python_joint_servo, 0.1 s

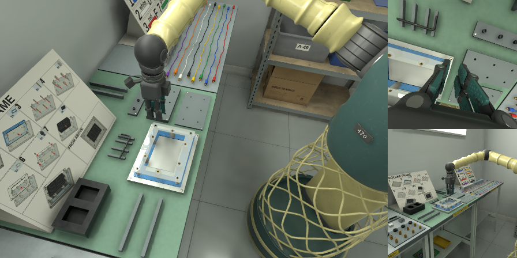R joints 116 56 59 105 102 78 -104, 727 -336 947, -1 1 -100, -54 -84 0, 21. Torso joints 605. Base. Camera 843 234 1568, -26 -57 -77, -94 34 6
arm.servo_j([2.019, 0.981, 1.032, 1.829, 1.783, 1.359, -1.810])
arm.gripper.move(0.021)
torso.move(0.605)
base.move(0.000, 0.000, 0.000)

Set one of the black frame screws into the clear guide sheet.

arm.servo_j([2.011, 0.990, 1.024, 1.738, 1.787, 1.366, -1.907])
